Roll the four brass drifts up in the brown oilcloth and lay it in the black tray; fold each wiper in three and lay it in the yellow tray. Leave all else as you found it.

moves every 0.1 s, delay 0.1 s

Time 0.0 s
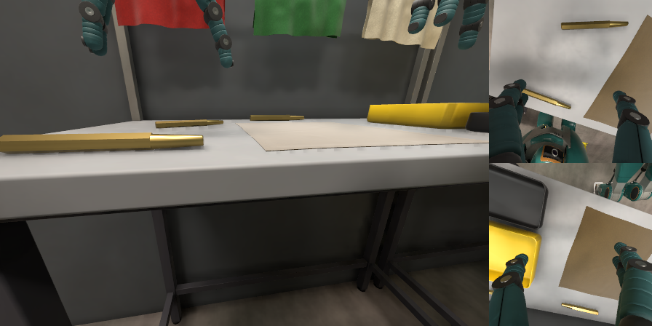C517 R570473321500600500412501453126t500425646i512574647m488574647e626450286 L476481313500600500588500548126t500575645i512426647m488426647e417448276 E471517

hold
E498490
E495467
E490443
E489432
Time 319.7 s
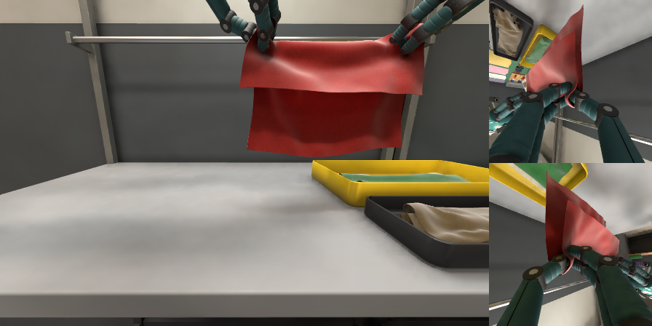C513 R561470320439559552435500424000t500497646i512504646m488505647e636443225 L507470320563559551437500577000t500504646i512495647m488495647e400458288 E500513

B500463500
B500462500
B500462500
B500463500
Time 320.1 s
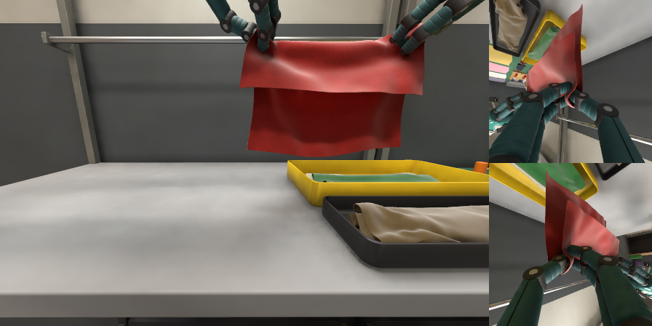C513 R560468321438559552435500424000t500497646i512504646m488505647e636441227 L506468321562559552436500577000t500504646i512495647m488495647e399455288 E500513

B500464500
B500465500
B500468500
B500471500
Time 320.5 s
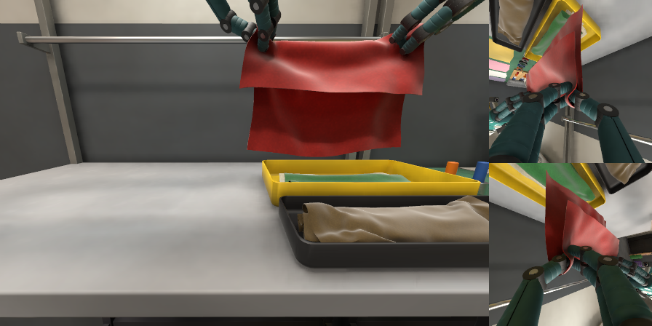C513 R564471320438559552436500423000t500497646i512504646m488505647e640443227 L510470319562559552436500576000t500504646i512495647m488495647e402458285 E500513

B500474500
B500477500
B500481500
B500485500
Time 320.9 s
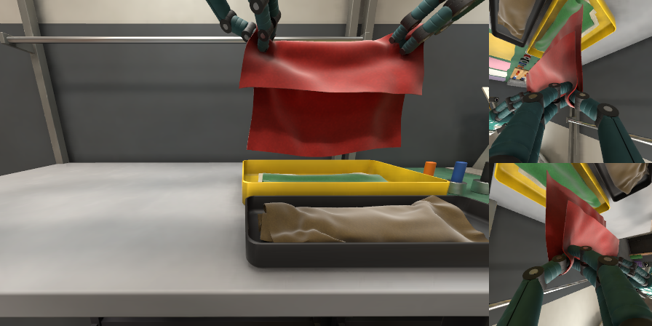C513 R562471320438559552435500424000t500497646i512504646m488505647e637444226 L508471320562559551436500577000t500504646i512495647m488495647e401458287 E500513

B500490500
B500494500
hold
hold
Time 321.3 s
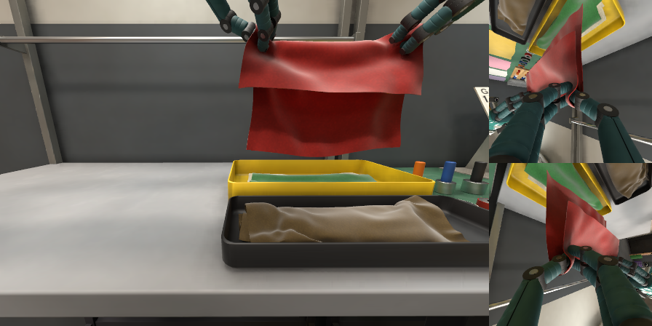C512 R560468320438559552436500424000t500497646i512504646m488505647e635440227 L506467321562559552436500577000t500504646i512495647m488495647e398455287 E500513

hold
hold
hold
hold
hold
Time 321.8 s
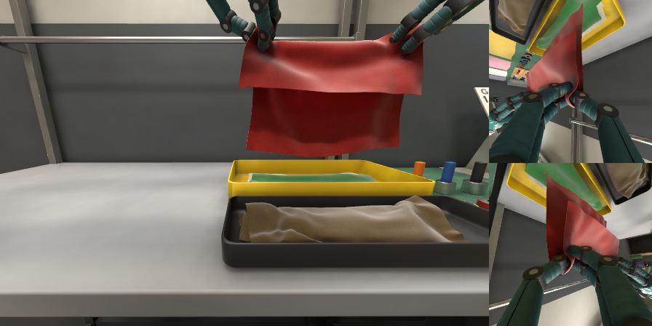C512 R560468320438559552435500424000t500497646i512504646m488505647e635440227 L506467321562559552436500577000t500504646i512495647m488495647e398455287 E500513

hold
hold
R501503500 L501503500501500499500
R502506500501501501500 L501506500502500498500
R502509500502501502500 L502510500502499497500
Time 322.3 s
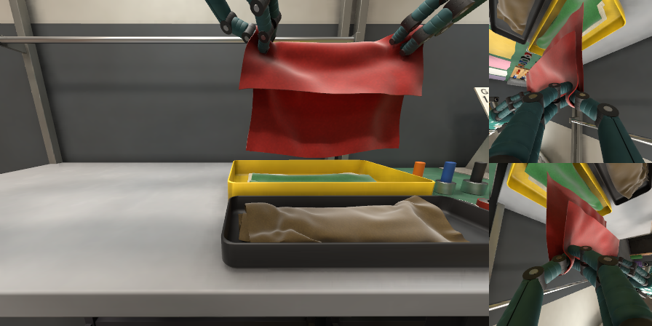C512 R560468320438559552435500424000t500497646i512504646m488505647e635440226 L506468321563558552436500577000t500504646i512495647m488495647e398455287 E500513

R503511499502501502500 L502512500503499497500
R503512499502501502500 L503513500503499496500
R504512499502501503500 L502513501503499496500
R503513499502501503500 L502513500503499496500
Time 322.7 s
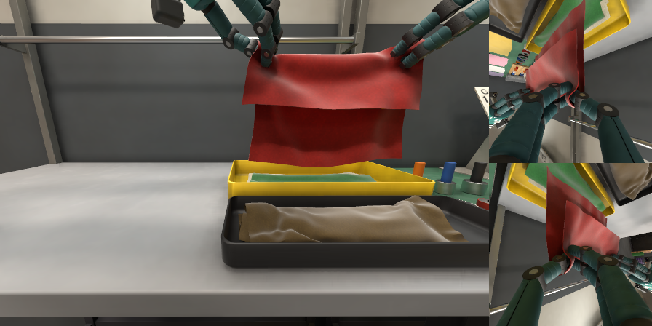C512 R561473320437555555434500425000t500497646i512504646m488505647e635439223 L507473321565552555435500576000t500504646i512495647m488495647e397460287 E500513

R503512500502501502500 L503512500503499496500
R504511500502501501500 L503511500503499497500
R504509500501501501500 L502510500503499497500e498509499
R502507499501501501500 L501507500e498507499
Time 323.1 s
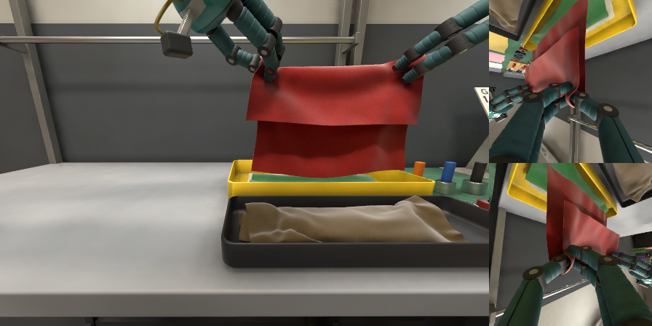C512 R566482320437551558432500427000t500497646i512504647m488505647e636443220 L511482322567546558435500576000t500504646i512495647m488495647e399471290 E500513

R501505499501501501500 L500505500501500498500e499506499
L500503500501500499500
R500501500 L500501500
hold
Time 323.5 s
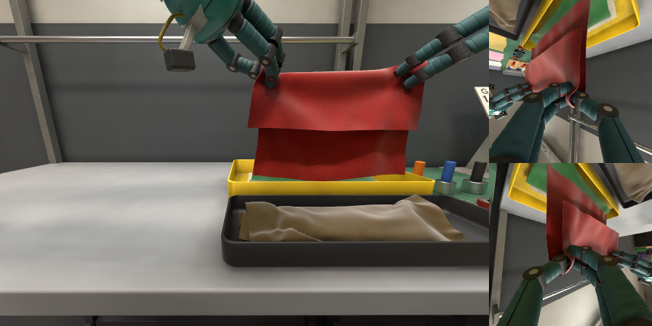C512 R566484320437550560431500427000t500497646i512504647m488505647e636443220 L511484322568544559435500576000t500504646i512495647m488495647e399473290 E500513

hold
hold
hold
hold
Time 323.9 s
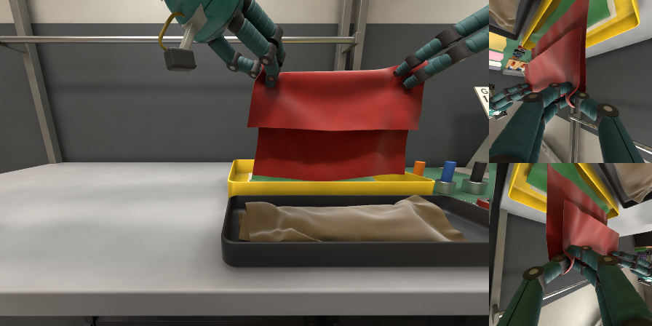C512 R566484320437550560431500427000t500497646i512504647m488505647e636443220 L511484322568544559435500576000t500504646i512495647m488495647e399473290 E500513

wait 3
R500501500 L500501500
R500504501 L500504500
R500508501 L500508501
R500512503 L500512503
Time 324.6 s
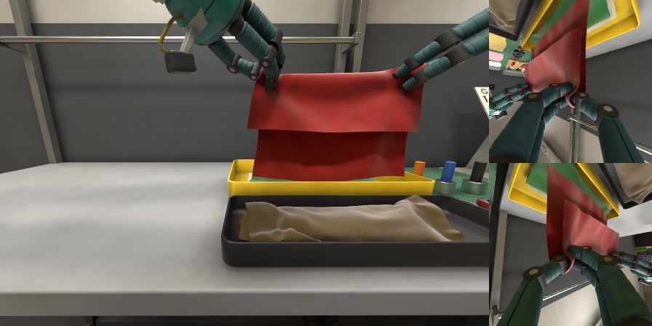C512 R566485321437550559431500427000t500497646i512504647m488505647e636443220 L512485322568544559435500576000t500504646i512495647m488495647e399474290 E500513

R500514505 L500515505501500500500
R500514508501499500500 L500515508502501500500
R500513511 L500513511503502500500
R501512512502498500500 L500513512503501500500
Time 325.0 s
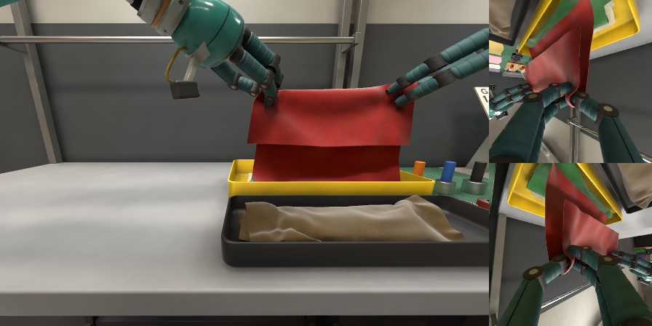C512 R566492324436550559432501427000t500497646i512504647m488505647e637446225 L512491326569542559436498577000t500504646i512495647m488495647e398480289 E500513

R501511512 L500512512503501500500e499506498
R501511512502499499500 L500511513
R500511512502499499500 L500510514503501501500
R500511513 L500511514
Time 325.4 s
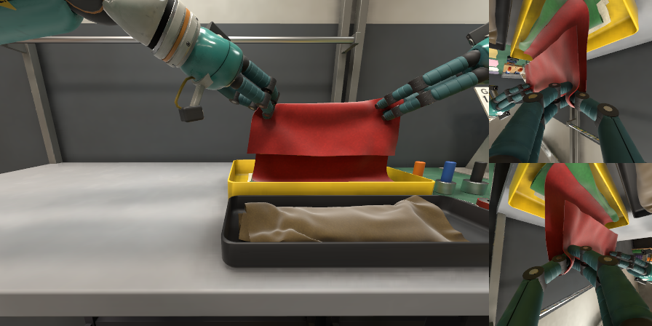C512 R566496329435548559434503425000t500497646i512504647m488505647e638450231 L512496331569540559437495577000t500504646i512495647m488495647e398483289 E500513

R500510514502499499500 L500510514502500500500
R501510514502498499500 L500509514503500500500
R500510513502498499500 L500510514503501501500
R500509513502498500500 L500510514503501501500
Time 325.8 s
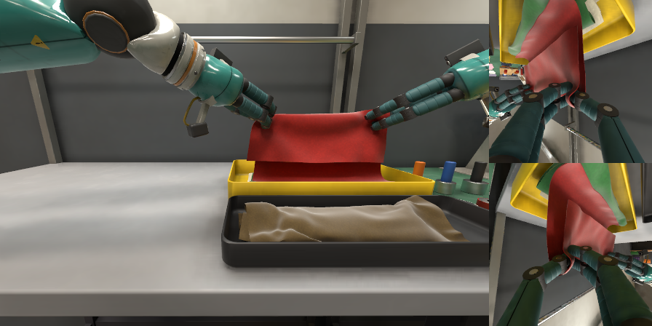C512 R566500334434548559436506424000t500497646i512504647m488505647e639453235 L512500337570539560437492578000t500504646i512495647m488495647e398486288 E500513

R501509514502499499500 L500509515503501501500e501502500
R501509515502499499500 L500509515503501501500e501500501
R500508514502498499500 L500507515503501500500
R500508513502498499500 L500508513502501500500
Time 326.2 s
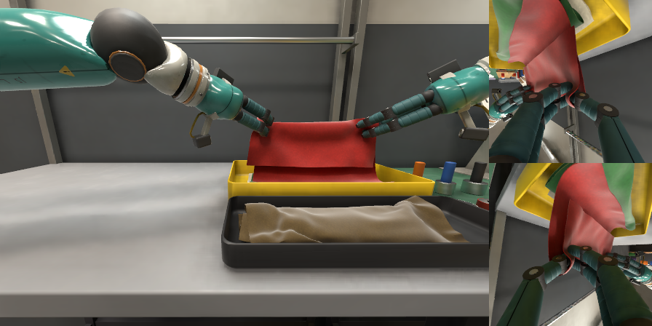C512 R563500341432547557439509421000t500497646i512504647m488505647e636455243 L509500343569537562438487577000t500504646i512495647m488495647e397484286 E500513

R500505511502499500500 L500505512502501500500
R500505508501499500500 L500505509502501501500
R500503506 L500503506
R500501504501500500500 L500501503
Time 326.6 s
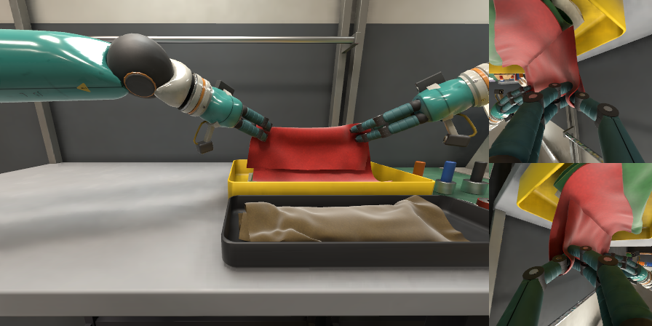C512 R567506345432546558440511421000t500497646i512504646m488505647e638462245 L512506348571536561440485579000t500504646i512495647m488495647e400489289 E500513

hold
hold
hold
hold
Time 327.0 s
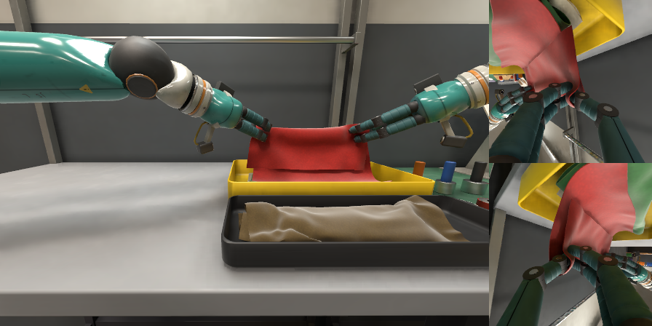C512 R567507345433545558439511421000t500497646i512504646m488505647e638463246 L512507348571536561440485579000t500504646i512495647m488495647e400489289 E500513

hold
R501500500
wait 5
R500501501500499499500 L500502501
R500503502501499499500 L500504502501501501500
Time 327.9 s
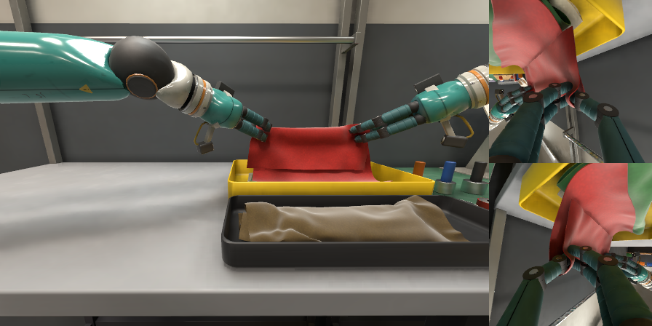C512 R567507346433546558440511421000t500497646i512504646m488505647e638463246 L512507348571536561440485579000t500504646i512495647m488495647e400489289 E500513

R500505502502499499500 L500507501
R500507501502499499500 L500508500501501501500
R500507499502499498500 L500507497500502502500
R500506496501499498500 L499506494
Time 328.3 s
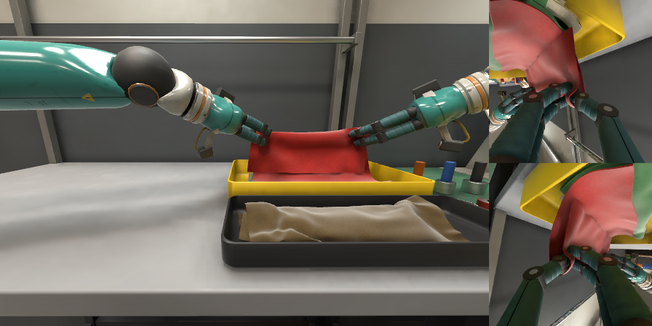C512 R567509346432545558441514420000t500497646i512504646m488505647e638464247 L512510348571536560442483579000t500504646i512495647m488495647e400490289 E500513

R500505493 L499504493501501501500
R500505493500499499500 L500505492501501501500e498501498
R500505493 L500504492500501502500
R500505493501499499500 L500504492
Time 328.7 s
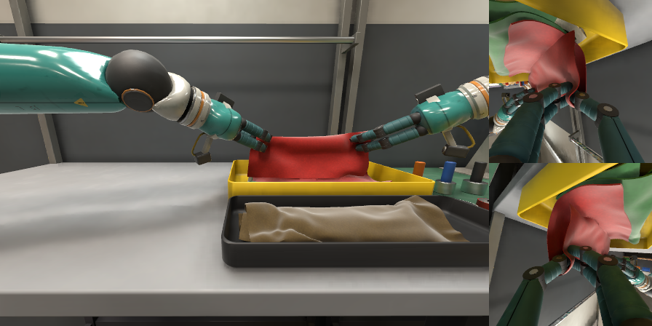C512 R567512343433546558443516420000t500497646i512504646m488505647e638464245 L512512345571538559444481580000t500504646i512495647m488495647e399490288 E500513

R500505493500499499500 L500505493500500502500
R500503494500499499500 L500503494
R500502495 L500502495
R500501497 L500502496
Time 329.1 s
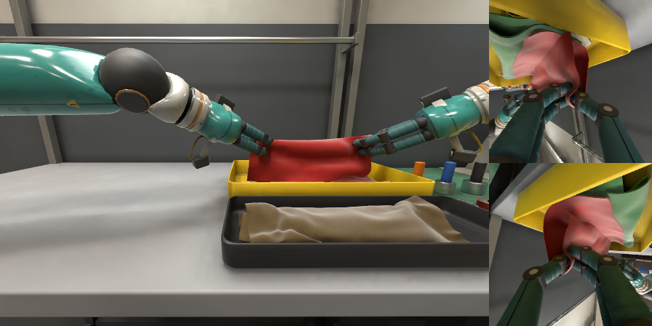C512 R563509340432547556445517418000t500497646i512504646m488505647e637459244 L508509341570539560443480580000t500504646i512496647m488495647e396487285 E500513

hold
hold
R500500500
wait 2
L500499500501501501500
R500499500501499499500 L500497501502503502500
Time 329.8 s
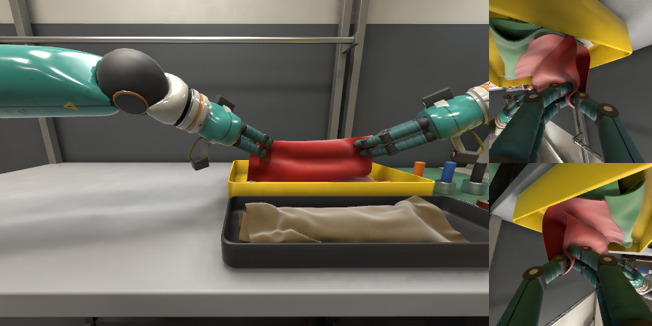C512 R563509340432547556445517418000t500497646i512504646m488505647e637459244 L509509340570539560443480580000t500504646i512496647m488495647e396487285 E500513

R500497501 L499495502504504502500
R500496501502498499500 L499493502505505502500
R500497501502498499500 L499494502506506503500
R500497502501498499500 L500494503506506503500
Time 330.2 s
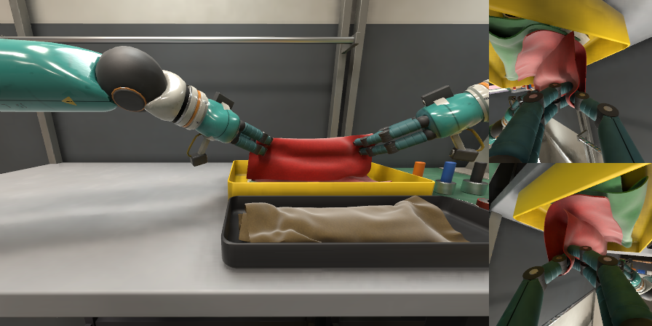C512 R563508340431547555447520418000t500497646i512503646m488505647e637459244 L508507341573538557449473582000t500504646i512496647m488495647e395483285 E500513

R500497503501498499500 L500496504506506503500
R500497504501498498500 L500496505507506504500
R500497504502499498500 L500497506507505504500e501486503
R501497504502499499500 L500497507505504503500
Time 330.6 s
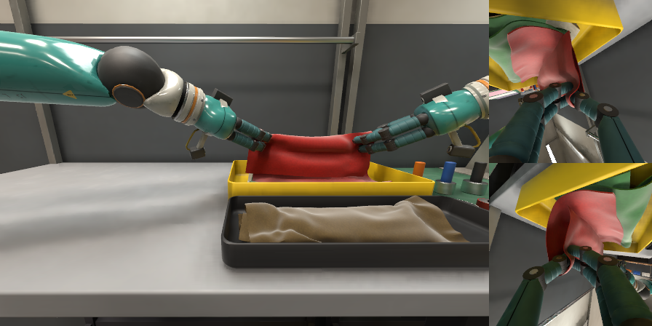C512 R563507341431547554449522417000t500497646i512503646m488505647e636460245 L508505343575537555457464583000t500504646i512496647m488495647e395479285 E500513

R501498503 L500498505504503503500
R500499502500499499500 L500498504503502502500
R499499501 L499500502502501501500
L499500501501501501500
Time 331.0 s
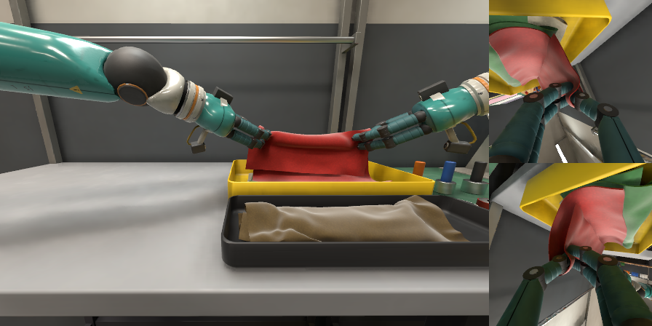C512 R567510343431547555450524417000t500497646i512503646m488505647e638464245 L512508346577536553464457583000t500504646i512496647m488495647e398479289 E500513

L500500500
hold
hold
hold
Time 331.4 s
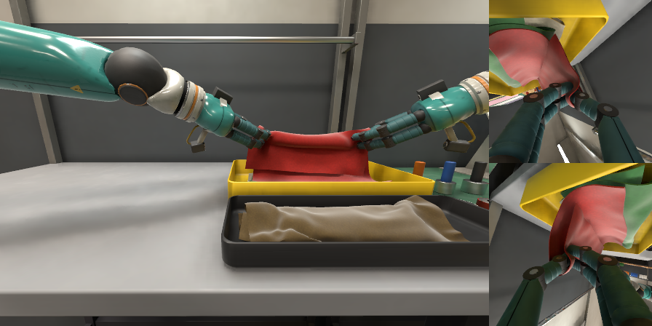C512 R567510343431547555450524417000t500497646i512503646m488505647e638464245 L512509346577536552465456583000t500504646i512496647m488495647e398479289 E500513

hold
R500501499501500500500 L500501497
R500501497502499500500 L500502495501500500500
R500502495502499500500 L500504493
R500503493503499499500 L500505491501500500500
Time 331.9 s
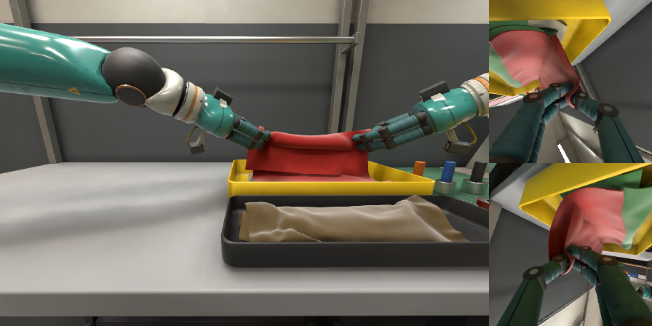C512 R567510342431546555450525417000t500497646i512503646m488505647e638464245 L512509345577536553465456582000t500504646i512496647m488495647e397480289 E500513

R500505492 L500506491e498516496
R501505493500500499500 L500507492500499501500e499516496
R500505493499500499500 L500508492
R500506493498500499500 L500507492499499502500
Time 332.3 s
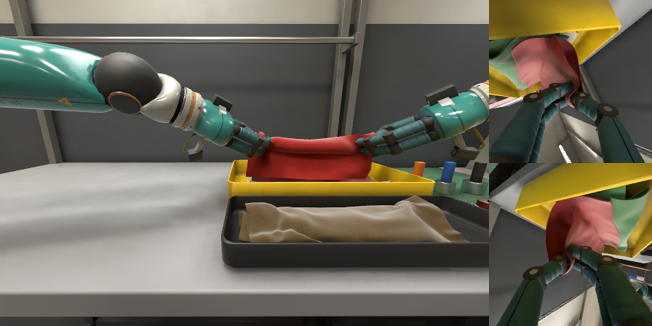C512 R564508339431547555452527416000t500497646i512503646m488505647e637459243 L508507340576536554463455581000t500504646i512496647m488495647e394481284 E500513

R500507493498500499500 L500507493498499502500
R500505494499500499500 L500505493498499502500
R500504496499500499500 L500505494
R500502498 L500503497499500501500
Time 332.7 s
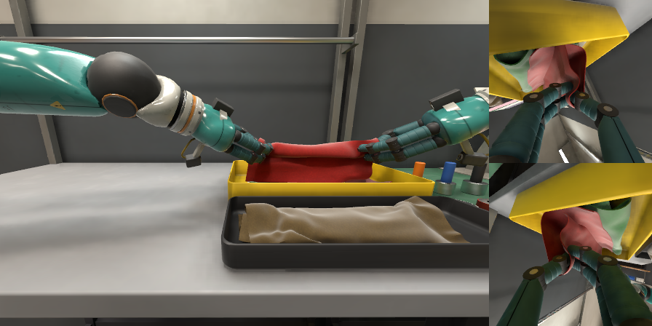C512 R563511336431549554453526416000t500497646i512503646m488505647e637459242 L508511337574540555463456582000t500504646i512496647m488495647e394483284 E500513

R500501499499500500500 L500501499
L500500500
hold
hold
R500500498498501499500 L500500498497498501500
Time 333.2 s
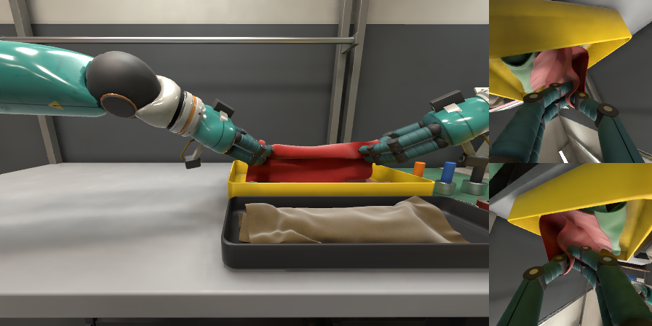C512 R564511336431549553453525416000t500497646i512503646m488505647e637458242 L508511336574541554463456582000t500504646i512496647m488495647e394484284 E500513

R499501497496502498500 L500501496493496501500
R499502495493503498500 L501502495490495502500
R499504494491504498500 L501503494487494502500e506488507
R500505494491505497500 L500503493486494503500e508485508
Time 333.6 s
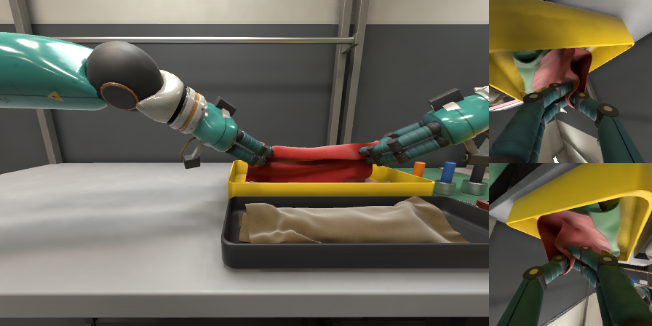C512 R563512334434554552451522416000t500497646i512503646m488505647e637456242 L508512335570546554460463584000t500504646i512496647m488495647e395482285 E500513

R500505494491505497500 L500504493486493503500e508489507
R499505494490504497500 L501505493486493503500e509492507
R499506495490504497500 L501505493486493503500e509492507
R500507495490504496500 L500506494486494503500e508492506
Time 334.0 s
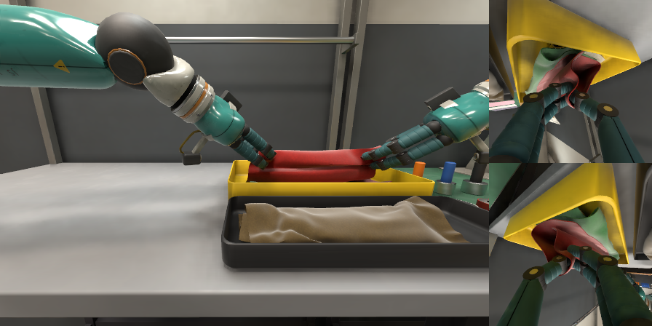C512 R563514332440564549446512417000t500497646i512503646m488505647e636454243 L509514332563560550452479586000t500504646i512496647m488495647e399478288 E500513

R500506496490504496500 L500507493486494504500
R499506496491503497500 L500508494487494504500
R499506497492503498500 L500507495489495503500
R500505498494502498500 L500505496492496502500
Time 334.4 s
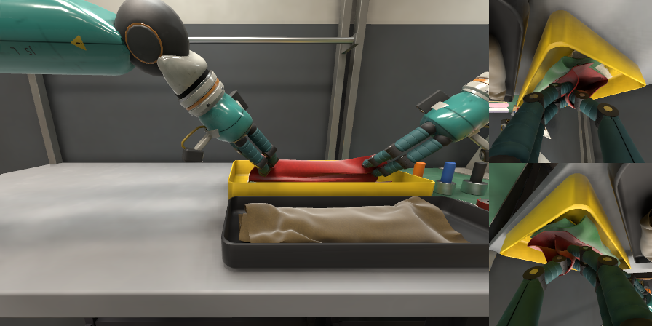C512 R563517330446573542442504419000t500498645i512503646m488505648e635455246 L509517329556572542445494583000t500504646i512496647m488495647e403475291 E500513

R500503498496502498500 L500504497494498502500
R501502499t500519489
hold
hold
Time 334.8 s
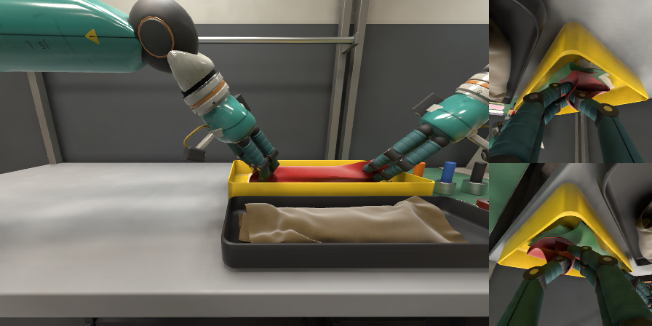C512 R563519329449577539439500421000t500498645i512503646m488505648e635455247 L508519327553577537442500582000t500503646i512496647m488495647e405475292 E500513

L500500500500499500500
hold
hold
hold
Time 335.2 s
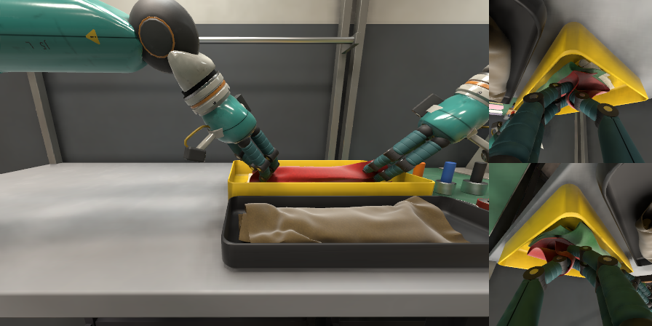C512 R563519329449577539439500421000t500498645i512503646m488505648e635455247 L509519327552577537442500581000t500503646i512496647m488495647e405475292 E500513

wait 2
R500499501 L499499502502501500500
R500499503501499500500 L499499504503501500500
R500499505503498500500 L500499506505502500500
R501499505503499500500 L500500508506502499500
R501499505503499500500 L499500509506502499500
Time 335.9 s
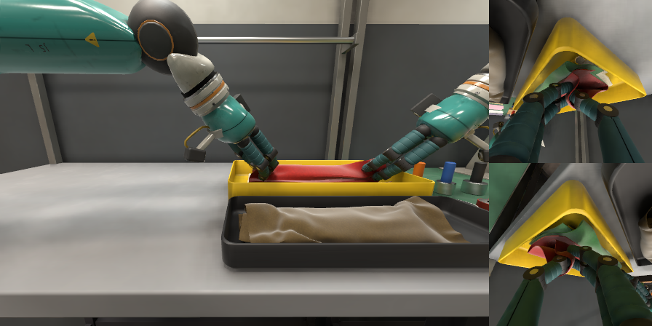C512 R563519330448576540440502420000t500498645i512503646m488505648e635455247 L509519329553575540443497582000t500503646i512496647m488495647e404475292 E500513

R500499505503499500500 L499499509506503499500
R500500504503499500500 L500499509507503500500
R500500504504499500500 L500500509507502500500e498500499
R501500504504500501500 L500500507506502500500
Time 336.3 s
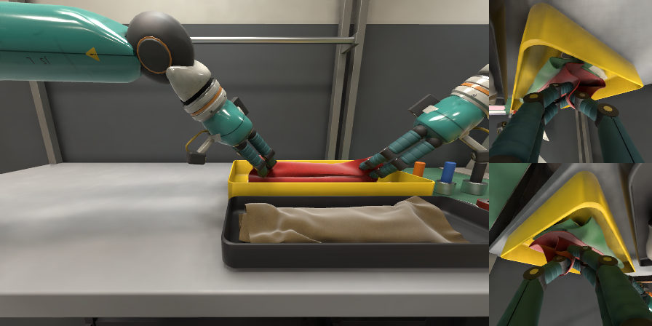C512 R563518332447574543442506419000t500498645i512503646m488505648e635456248 L509518334556570545447488584000t500503646i512496647m488495647e403476291 E500513

R501501503502500501500 L500499507505502499500
R500501502502500500500 L500500505504502499500
L499500504503501500500
hold
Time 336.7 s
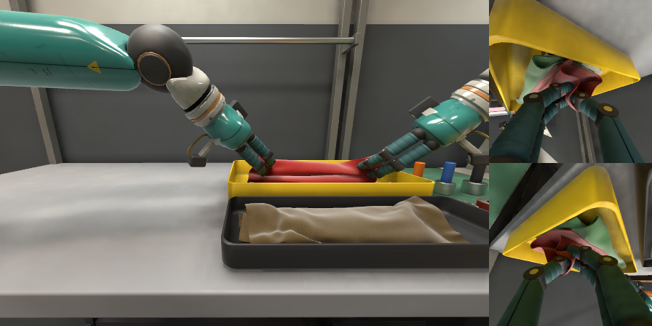C512 R563519334447571546442508419000t500498645i512503646m488505648e635456248 L509518336558566548449483584000t500503646i512496647m488495647e402477291 E500513

hold
hold
R501496502500500501500 L500497500499499499500
R501491505500501502500 L501494501497498498500
